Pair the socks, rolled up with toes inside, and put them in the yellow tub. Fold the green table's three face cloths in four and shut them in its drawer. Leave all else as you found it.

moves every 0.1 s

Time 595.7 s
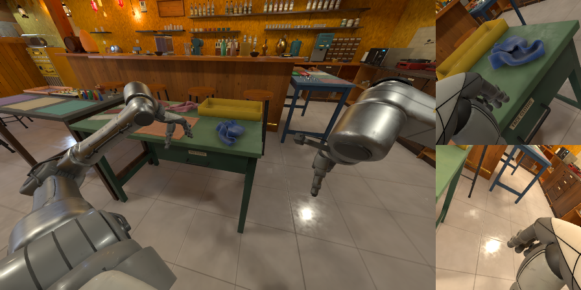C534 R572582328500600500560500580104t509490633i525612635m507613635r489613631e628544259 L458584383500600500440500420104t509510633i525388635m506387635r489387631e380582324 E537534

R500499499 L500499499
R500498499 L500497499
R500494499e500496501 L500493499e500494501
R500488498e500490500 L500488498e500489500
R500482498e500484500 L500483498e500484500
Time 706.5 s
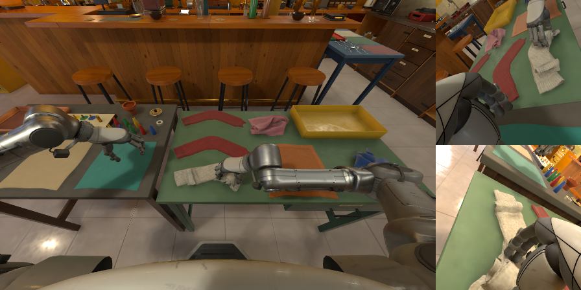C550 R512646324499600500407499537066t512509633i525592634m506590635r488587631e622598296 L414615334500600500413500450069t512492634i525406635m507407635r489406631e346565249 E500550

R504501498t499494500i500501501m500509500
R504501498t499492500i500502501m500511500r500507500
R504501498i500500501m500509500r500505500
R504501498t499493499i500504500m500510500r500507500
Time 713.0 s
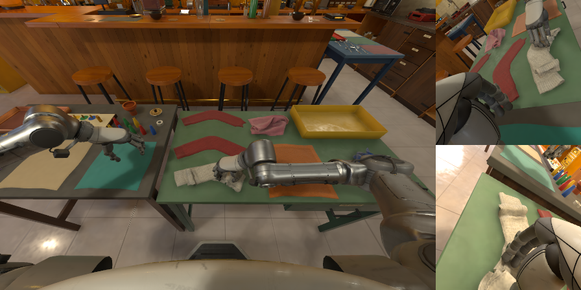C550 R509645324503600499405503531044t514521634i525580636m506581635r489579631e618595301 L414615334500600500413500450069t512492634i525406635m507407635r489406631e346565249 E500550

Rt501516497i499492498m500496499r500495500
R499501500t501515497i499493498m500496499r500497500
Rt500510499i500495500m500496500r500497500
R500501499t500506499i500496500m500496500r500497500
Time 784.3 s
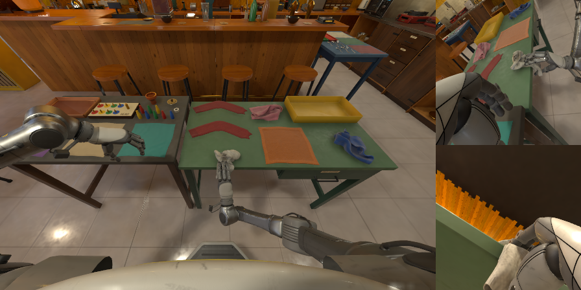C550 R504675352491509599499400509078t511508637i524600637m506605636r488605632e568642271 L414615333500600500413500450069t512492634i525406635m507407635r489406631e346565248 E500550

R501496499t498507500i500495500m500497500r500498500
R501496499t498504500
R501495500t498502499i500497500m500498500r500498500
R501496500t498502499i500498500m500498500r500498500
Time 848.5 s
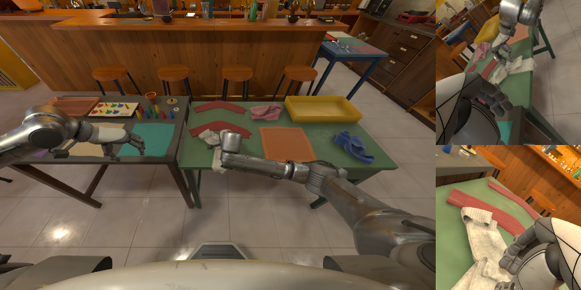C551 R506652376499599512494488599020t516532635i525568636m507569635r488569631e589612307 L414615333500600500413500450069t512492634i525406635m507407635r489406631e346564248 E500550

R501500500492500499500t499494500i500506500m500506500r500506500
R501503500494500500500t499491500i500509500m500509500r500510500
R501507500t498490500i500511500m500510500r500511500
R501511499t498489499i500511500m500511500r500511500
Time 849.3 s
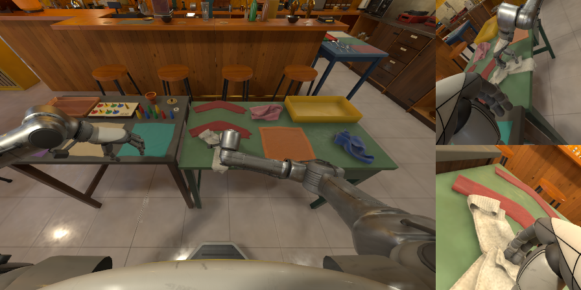C551 R506659376500600503494497600056t513515634i525587636m507587635r488588631e588613307 L414615333500600500413500450069t512492634i525406635m507407635r489406631e346564248 E500550

hold
R501499499
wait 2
R501499498t500502501i500499500m500499500r500499500
Rt500503500r500496500
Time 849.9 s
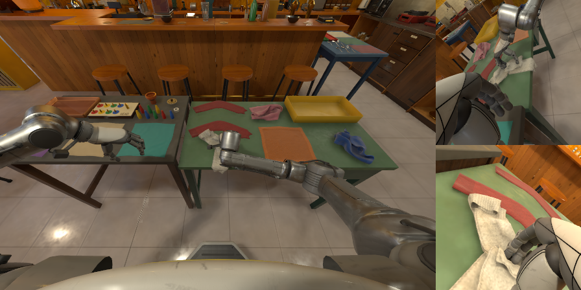C551 R506659375500600504494496600055t513515634i525587636m507587635r488587631e588613307 L414615333500600500413500450069t512492634i525406635m507407635r489406631e346564248 E500550

R501499498t500508500i500496500m500498500r500494500
R501500497t501512498i500493499m500496499
Rt501512498i500493499m500496499r500496500
R501499498t500509498i500494499m500495499r500496500
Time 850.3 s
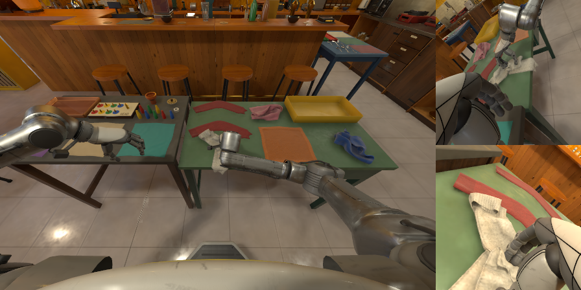C551 R506659375500600504494496600038t515527633i525580635m507583634r488581631e588613306 L414615333500600500413500450069t512492634i525406635m507407635r489406631e346564248 E500550

R501499498t500506500i500495500m500495500r500495500
R501499497t499505500
Rt500505500i500496500m500496500r500496500
R501499498t500505499i500495499m500496500r500496500
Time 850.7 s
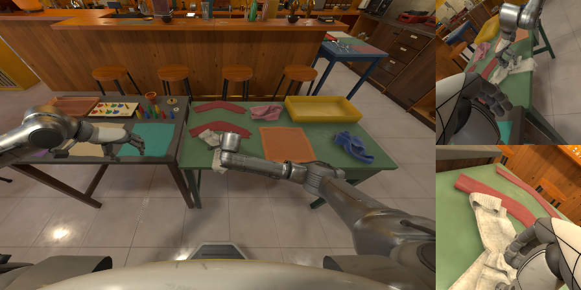C551 R507659374500600504494496600027t516533633i525575635m507578634r488576631e588614306 L414615333500600500413500450069t512492634i525406635m507407635r489406631e346564248 E500550

R501499498t500505499m500496500r500496500
R501499497t500504499i500496499m500496500r500496500
Rt499503500
R500500497t499503500i499497500m500498500r500497500
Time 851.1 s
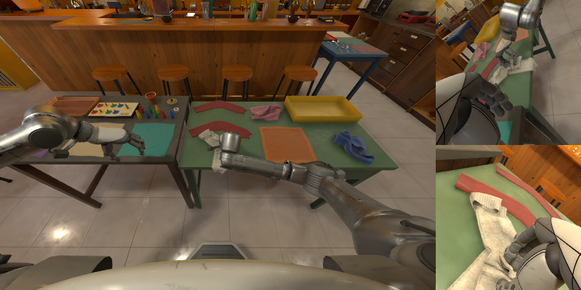C551 R507659374500600504494496600019t516537632i525570634m507573634r488571631e588614306 L414615333500600500413500450069t512492634i525406635m507407635r489406631e346564248 E500550

Rt499503500m500498500
R501499497t499503499i500497500m500497500r500497500
Rt499503499i500497500m500497500r500497500
R501499498t499503500
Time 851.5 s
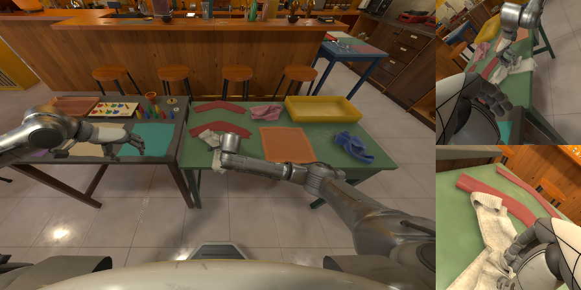C551 R507659373500600504494496600013t517540632i524567634m507570634r488568631e589614306 L414615333500600500413500450069t512492634i525406635m507407635r489406631e346564248 E500550

Rt499502500i500498500m500498500r500498500
Rt499503500i500498500m500498500r500498500
Rt499503500i500497500m500497500r500497500
Rt499503500
Rt500504499i500497500m500497500r500497500
Rt500504498i500496499r500497500
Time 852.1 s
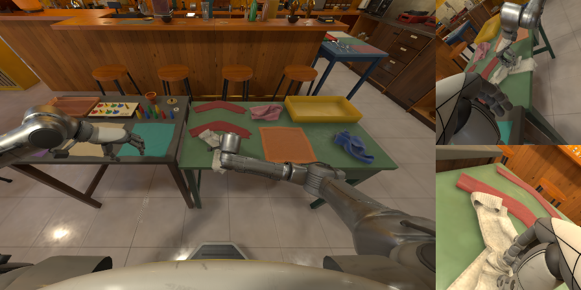C551 R506659373500600504494496600007t517542632i524565634m507567635r488565631e588614306 L414615333500600500413500450069t512492634i525406635m507407635r489406631e346564248 E500550

Rt500504498m500497499
Rt500504499r500498500
Rt500504499
Rt500504499
Rt500504499
Rt500504499
Rt500504499
Rt500504499i499496499
Rt500504499m500498500
Rt500504499r500499500
R501498499t500505499
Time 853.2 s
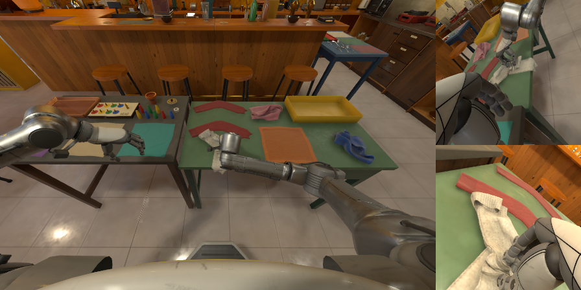C551 R506659373500600504494496600005t517543632i524563634m507564635r488562632e588614306 L414615333500600500413500450069t512492634i525406635m507407635r489406631e346564248 E500550

R501496498t500505498e501496503
R501494498t500505498i500496499m500498499r500499500
R501492498t500505498
R501490497t500505498
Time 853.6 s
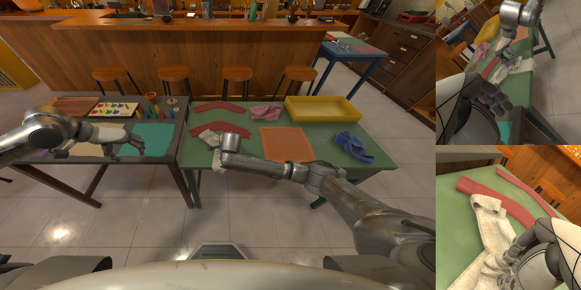C551 R506657372500600504494496600004t517543632i525563635m507564634r488561632e589613306 L414615333500600500413500450069t512492634i525406635m507407635r489406631e346564248 E500550

R501488496t500505499
R501488494502500500500t500505499
R501489493505500500500t500505499
R500491491507500500500t500506498i499496499r500499500
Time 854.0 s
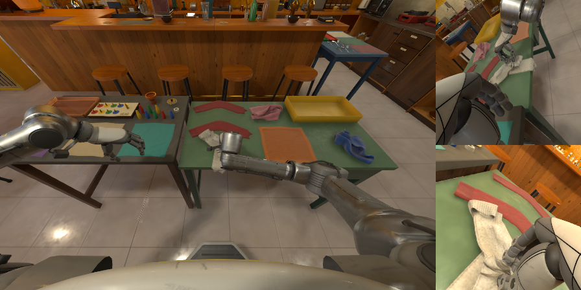C551 R507652370500600508494492600004t517543633i525563635m507564634r488561632e590613306 L414615333500600500413500450069t512492634i525406635m507407635r489406631e346564248 E500550

R499491490508500500500t500506498m500497500
R498492488508500500500t500506498i499495499
R497493487507500501500t500506498
R497494487507500501500t500506498r500499499
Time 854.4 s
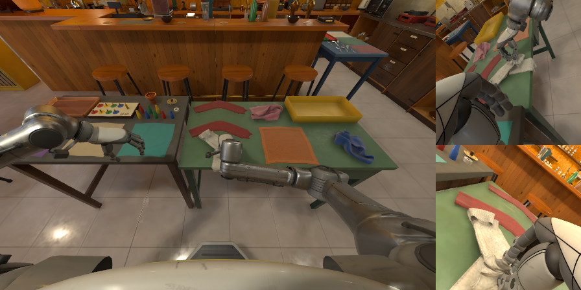C551 R505649366499598519494481598004t517543633i524563635m507564635r488560632e591615303 L414615333500600500413500450069t512492634i525406635m507407635r489406631e346564248 E500550

R497494488506500501500t500507498i500494498m500497499e500504496
R498496489505500500500t500507498r500499500e500502498
R499498491504500500500t500507498
R500499494t500507497r500499500
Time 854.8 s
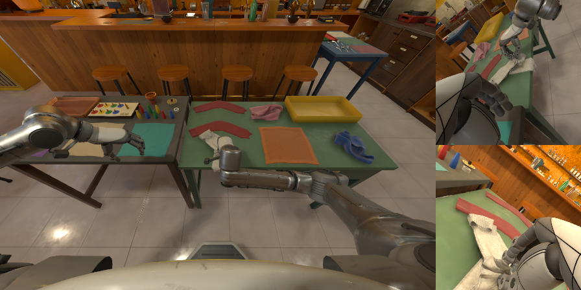C551 R504648363499597526495474597004t517543633i525562635m507564635r488559632e592617301 L414615333500600500413500450069t512492634i525406635m507407635r489406631e346564248 E500550

R500499497t500507497m499496498
Rt500507497
Rt500507498
Rt500508498m500497499
Rt500508498
Rt500508498
Rt500507498
R500499500t500508497r500499500
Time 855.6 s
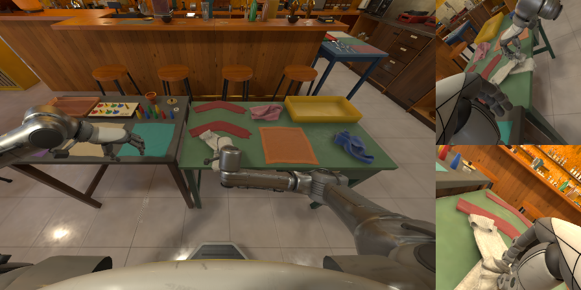C551 R504648363499597526495474597003t517543633i525562635m506563635r488558631e591617301 L414615333500600500413500450069t512492634i525406635m507407635r489406631e346564248 E500550

R499500502499500500500t500508497
R499502505498500500500t500508497i499494498
R498503508497500500500t500508497
R498505509496500500500t500508497
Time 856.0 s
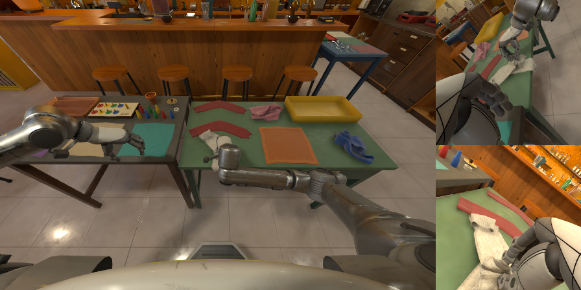C551 R503649365499597523494477597003t517543633i525562635m506563635r488558631e590617302 L414615333500600500413500450069t512492634i525406635m507407635r489406631e346564248 E500550

R497505510495500500500t500508497
R498506510495500500500t500508497
R498507510495500500500t500508497
R500509508t500508497
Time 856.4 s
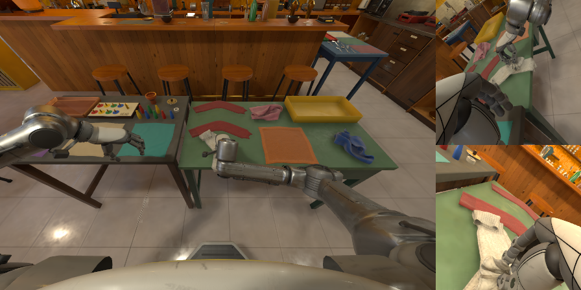C551 R502652369499599516494484599003t517543633i525562635m506563635r488558631e587615305 L414615333500600500413500450069t512492634i525406635m507407635r489406631e346564248 E500550

R501510507498500500500t500508498m500496499
R501509505t500508498
R501508504t500508497e498499502
R500507502t501509497e498499502
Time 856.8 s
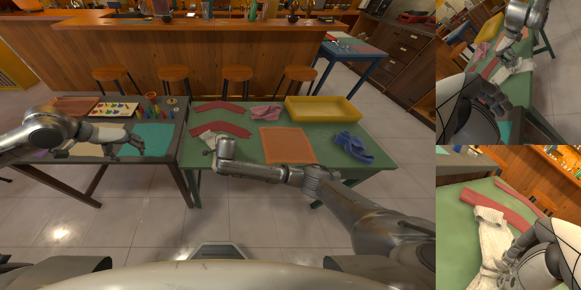C551 R502656371499599514494486599003t517543634i525562635m506563636r488557631e586616305 L414615333500600500413500450069t512492634i525406635m507407635r489406631e346564248 E500550

R501506502t501509497r500499500
Rt501509497
Rt501509497
Rt501509497
Rt501509497
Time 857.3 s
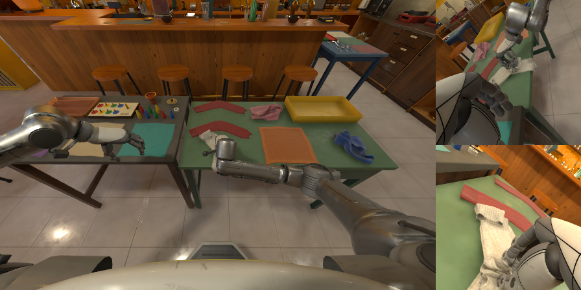C551 R502658372499599514494486599003t517543633i525562635m506563636r488557631e586616305 L414615333500600500413500450069t512492634i525406635m507407635r489406631e346564248 E500550

Rt501509497
Rt501509497
R501500499t501509497
R501500498t500507498i499495499r500501500
Rt500502500i499498500m500498499r500504500
R501499497t499495500i500502500m500501499r500507500
R501500496t499497501i500501500m500499500r500505500
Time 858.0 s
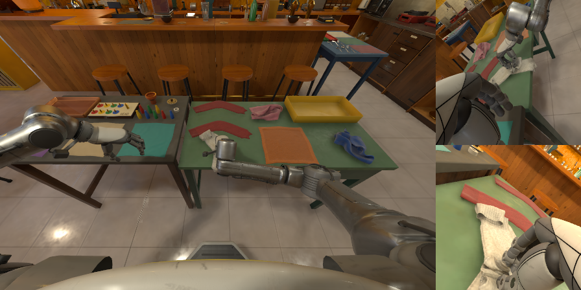C551 R502658371499599514494486599006t517540634i525563635m507563635r488562631e586616305 L414615333500600500413500450069t512492634i525406635m507407635r489406631e346564248 E500550

R501500496t499493500i500504500m500503500r500506500
R501500496499500500500i500501500m500501500r500502500
R501499496t499492500i500504500m500504500r500504500
R501499497t499495500i500501500m500501500r500501500
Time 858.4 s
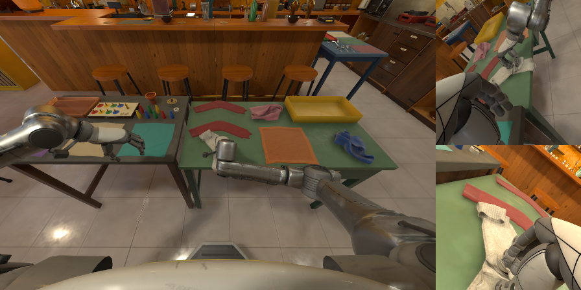C551 R502658370499599513494487599016t516533634i525566635m507566635r488566631e586616304 L414615333500600500413500450069t512492634i525406635m507407635r489406631e346564248 E500550

R501499497t499496500i500504500m500504500r500504500
R501499497t500501500i500502500m500502500r500502500
R501499496499500500500t500498500i500505500m500505500r500505500
R501500496t500500501i500502500m500502500r500502500
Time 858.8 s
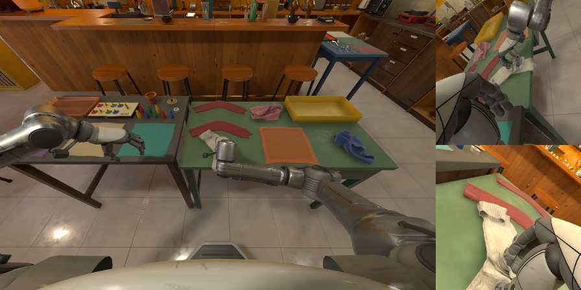C551 R502658369499599512494488599022t515532634i525570635m507570635r488570631e587616304 L414615333500600500413500450069t512492634i525406635m507407635r489406631e346564248 E500550

R501500496t499496500i500504500m500504500r500505500
Rt500499500i500501500m500501500r500501500
R501499497t499495500i500504500m500504500r500504500
R501499496499500500500t500498500i500501500m500501500r501500500
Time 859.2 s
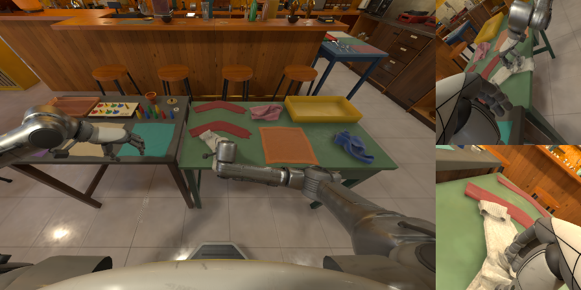C551 R502658368499599512494488599028t515529634i525573635m507573635r488574631e587617304 L414615333500600500413500450069t512492634i525406635m507407635r489406631e346564248 E500550

R501499496t499494500i500503500m500504500r500503500
R501499497t499497500i500500501m500501500r500501500
R501497497499500500500t499496500i500503500m500504500r500504500
R501495496497500500500t500501500i500501500m500501500r500501500
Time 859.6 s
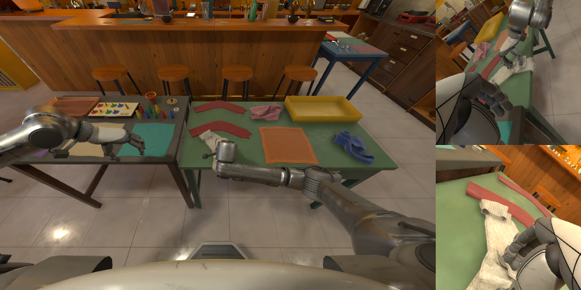C551 R502658367499600510494490599035t514525634i525575636m507576635r489576631e587617304 L414615333500600500413500450069t512492634i525406635m507407635r489406631e346564248 E500550

R501491497496500500500t500497500i500504500m500504500r500504500
R501488497497500500500t500501500i500501500m499500500r500501500
R501485497497500500500t499496500i500504500m500503500r500504500
R501483497496500500500t500499500i500500499m500499500r500499500e499491509
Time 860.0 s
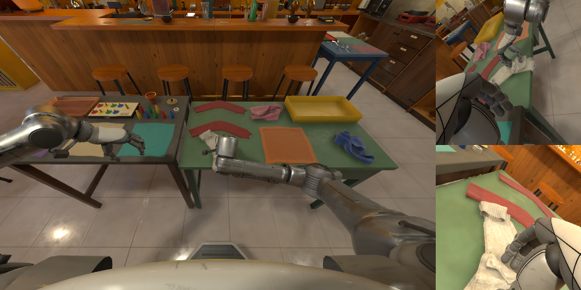C551 R502653366499600505494495600039t514523634i525579636m506578635r489579631e587615305 L414615333500600500413500450069t512492634i525406635m507407635r489406631e346564248 E500550

R501483497497500500500t499496500i500503500m500503500r500503500e499490510
R501484497498500500500t500499500i500501500m500501500r499500500
R501488498498500499500t499497500i500504500m500504500r500504500
R500491498498500500500t499494500i500506500m500506500r500506500
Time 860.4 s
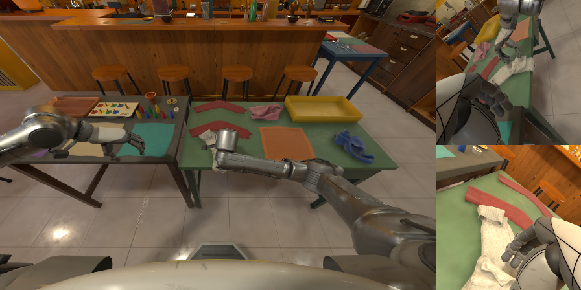C551 R502648365500600501494499600044t514521634i525581635m506581635r488582631e587612308 L414615333500600500413500450069t512492634i525406635m507407635r489406631e346564248 E500550

R500494499t499491500i500509500m500509500r500509500
R501497499t498489500i500510500m500510500r500511500
Ri500508500m500508500
hold
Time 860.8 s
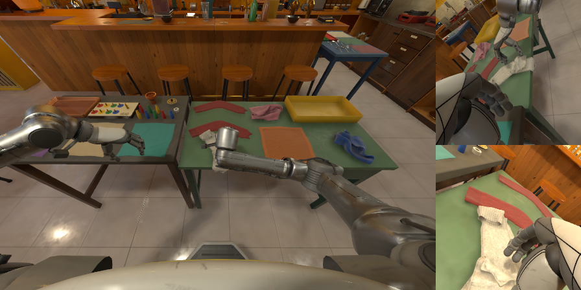C551 R502647365500600501494499600067t512509634i525592635m506592635r488593631e587612309 L414615333500600500413500450069t512492634i525406635m507407635r489406631e346564248 E500550

hold
R501499500i500499500
R501499501t500502500i500498500m500498500r500498500
R500500503t500503500m500499500
R500501504500501500500t500507500i500497500m500498500r500495500
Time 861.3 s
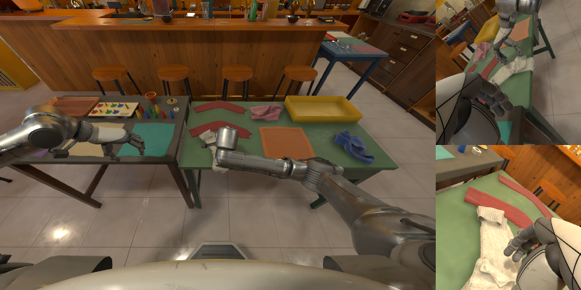C551 R502647366500600501494499600066t512510634i525592635m506592635r488592631e586611309 L414615333500600500413500450069t512492634i525406635m507407635r489406631e346564248 E500550

R501502505t500501500m500497500r500498500
R501503505t500503500i500496500m500495500r500496500
R501505504501500500500t500503500i500496500m500495500r500497500
R501506503501501500500i500498500m500500499r500495500
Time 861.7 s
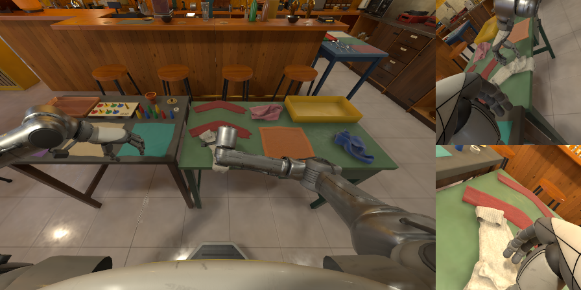C551 R502648368500600501495499600057t513514634i525587635m506588635r488588631e586612309 L414615333500600500413500450069t512492634i525406635m507407635r489406631e346564248 E500550

R501507502t500499500i500499500m500499500r500499500
R500508501t500502500i500496500m500496500r500497500
R501510500i500499500m500500501
R501511499t500507499i500497500m500499500
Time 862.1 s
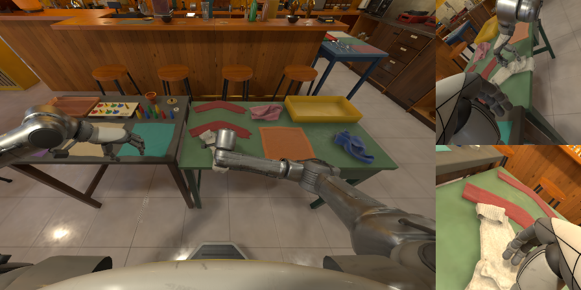C551 R502652369500600501496499600052t513516634i525584635m506585635r489584631e585613308 L414615333500600500413500450069t512492634i525406635m507407635r489406631e346564248 E500550

R501512498t500501500m500498500
R501512498t500502500i500498500m500498500
R501510499t500499500m500498500
R500506499501500500500
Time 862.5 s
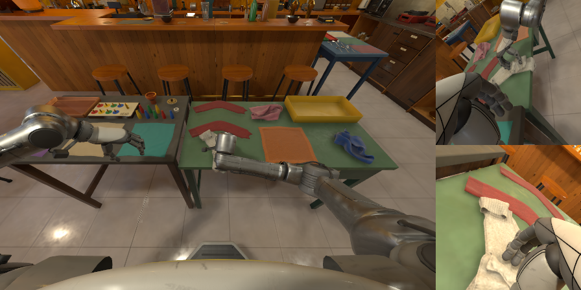C551 R502657369500600501496499600048t513519634i525583635m506584636r489584631e585615306 L414615333500600500413500450069t512492634i525406635m507407635r489406631e346564248 E500550

R501503499
hold
hold
hold
Rr500497500
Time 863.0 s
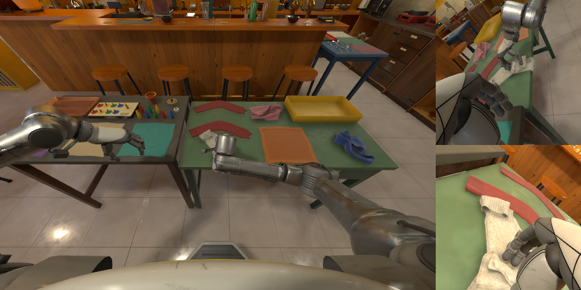C551 R502658369500600502496498600049t513518634i525583635m506584635r489584631e585615306 L414615333500600500413500450069t512492634i525406635m507407635r489406631e346564248 E500550

Rt500505500i500497500m500498500r500494500
R501499498t501509499i500495499m500497499
Rt501512498i499493499m500496499r500496500
R501499498t500510498i499494499m500496499r500496500
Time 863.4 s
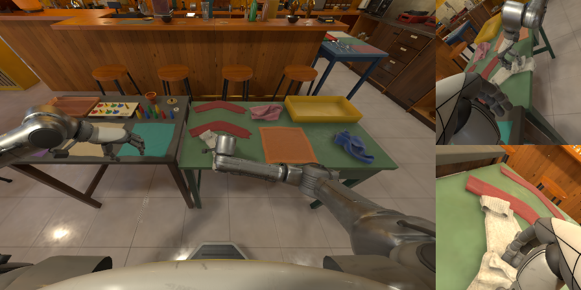C551 R502658368500600502496498600034t515528633i524577635m506580635r489577631e585615306 L414615333500600500413500450069t512492634i525406635m507407635r489406631e346564248 E500550

R501499498t500507499i500495500m500496500
R501499497t500505500i500496500m500496500r500497500
Rt499504500i500496500m500496500r500497500
Rt499504500i500496500m500496500r500496500
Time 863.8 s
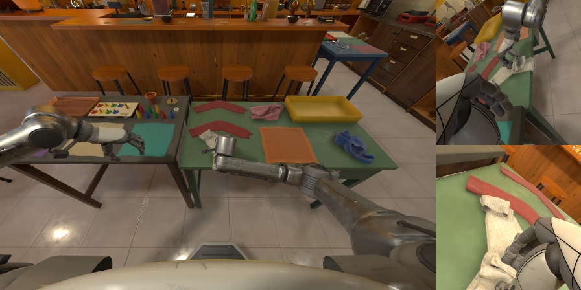C551 R502658368500600502496498600023t516534633i524571635m506575634r489573631e585616306 L414615333500600500413500450069t512492634i525406635m507407635r489406631e346564248 E500550

R500499498t500504499i500496499m500496500r500496500
Rt500504499i500496499m500496500r500496500
R501499497t500504499r500496500
Rt499503500i500498500m500498500e500497502
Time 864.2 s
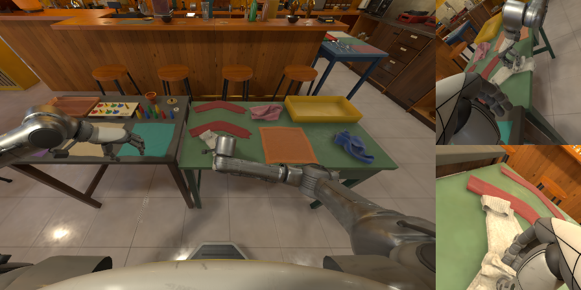C551 R502658367500600502496498600014t517538632i524567634m506571634r489568631e585616305 L414615333500600500413500450069t512492634i525406635m507407635r489406631e346564248 E500550

R501500498t499503500i500498500m500498500r500498500
R500499498t499503500i500497500m500498500r500498500
Rt499503499i500497500m500498500r500498500
R501499498t499503499i500497500m500497500r500497500
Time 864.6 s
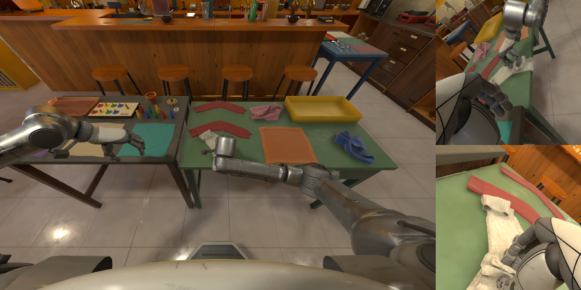C551 R502658367500600502496498600010t517541632i524565634m506568635r489566632e585615306 L414615333500600500413500450069t512492634i525406635m507407635r489406631e346564248 E500550

Rt499503499
Rt499503500i500497500r500498500
Rt499503499m500498499r500498500
Rt499504499i499497499
Rt500504499i499496499m500498500r500498500
Rt500504499m500498500
Rt500504499
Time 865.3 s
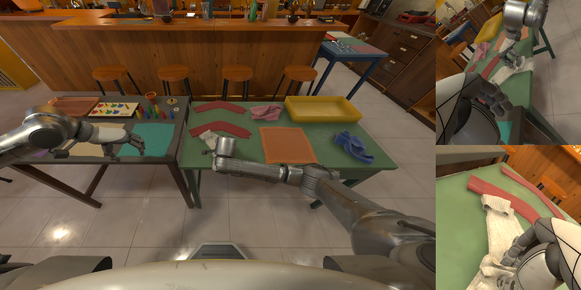C551 R502658367500600502496498600006t517542632i524563635m506564634r489561632e585616305 L414615333500600500413500450069t512492634i525406635m507407635r489406631e346564248 E500550

Rt500504499r500499500
Rt500505499i500496499m500498500
Rt500505499r500499500
Rt500505499r500499500
Rt500506498i499495498m500498499r500498500
Rt500506498m500497499
Rt500506498
Rt500506498
Rt500506498
R501499498t500506498
R501497498t500506498i500495499
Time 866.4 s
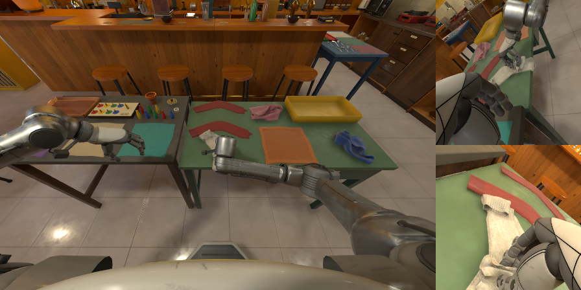C551 R502658366500600502496498600005t517542633i524563635m506563635r489560632e585616305 L414615333500600500413500450069t512492634i525406635m507407635r489406631e346564248 E500550

R501495498t500506498
R501493498t500506498
R501492496t500506498
R501491495t500506498i499495498r500499500
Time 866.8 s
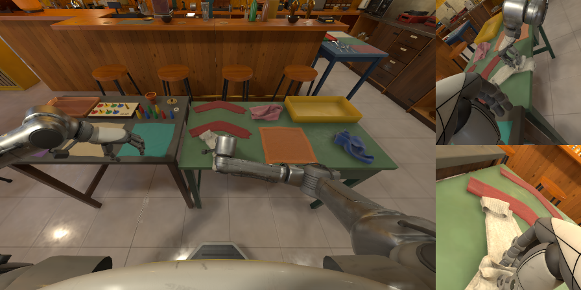C551 R502656366500600502496498600005t517542633i525563635m506563635r489560632e586615306 L414615333500600500413500450069t512492634i525406635m507407635r489406631e346564248 E500550

R500490494t500506498
R500491492503500500500t500506498
R500492491506500500500t500506498
R501494489508500500500t500506498
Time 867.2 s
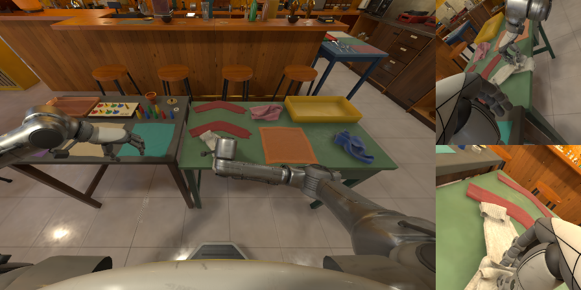C551 R502652363500600507496493600005t517542633i525562635m506563635r489559632e586616305 L414615333500600500413500450069t512492634i525406635m507407635r489406631e346564248 E500550

R501495488509500500500t500506498
R500495487509500500500t500506498e504505494
R500496487508500500500t500506498e503504495
R500497487507500501500t500506498e502505494
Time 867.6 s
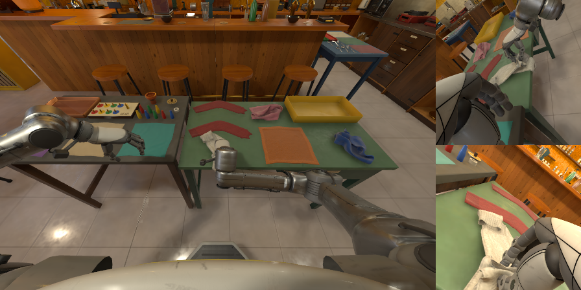C551 R501651358500598519496481598005t517542633i525563635m506563635r489559632e588618302 L414615333500600500413500450069t512492634i525406635m507407635r489406631e346564248 E500550

R500498488506500501500t500506498e502505493
R500498490505500500500t500506498
R500499493503500500500t500506498
R500500496t500506498
